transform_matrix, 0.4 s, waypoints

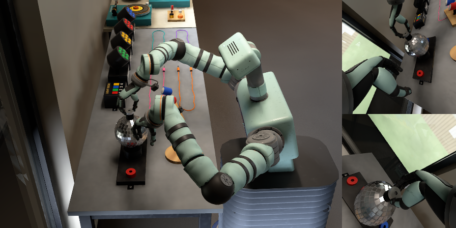R 581 -14 238, -3 -1 -100, 98 21 -3, 21, tips 9 21 104, 21 55 105, 7 55 105. L 511 186 253, 0 0 -100, -78 62 0, 44, tips 13 -11 104, 20 -67 106, 5 -68 105. Base. Camera 428 1316 1149, 0 -82 -57, -100 2 -1
right matrix: -0.214 0.976 -0.025 0.581 0.977 0.214 -0.008 -0.014 -0.003 -0.026 -1.000 0.238; gripper: 0.021; thumb: 0.009 0.021 0.104; index: 0.021 0.055 0.105; middle: 0.007 0.055 0.105
left matrix: -0.622 -0.783 0.003 0.511 -0.783 0.622 -0.001 0.186 -0.001 -0.003 -1.000 0.253; gripper: 0.044; thumb: 0.013 -0.011 0.104; index: 0.020 -0.067 0.106; middle: 0.005 -0.068 0.105
base: 0.000 0.000 0.000

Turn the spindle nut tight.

right matrix: 0.608 0.793 -0.025 0.579 0.793 -0.609 -0.006 -0.013 -0.020 -0.016 -1.000 0.238; gripper: 0.007; thumb: 0.017 0.048 0.094; index: 0.018 0.040 0.100; middle: 0.005 0.040 0.098
left matrix: -0.622 -0.783 0.004 0.510 -0.783 0.622 -0.002 0.186 -0.001 -0.004 -1.000 0.253
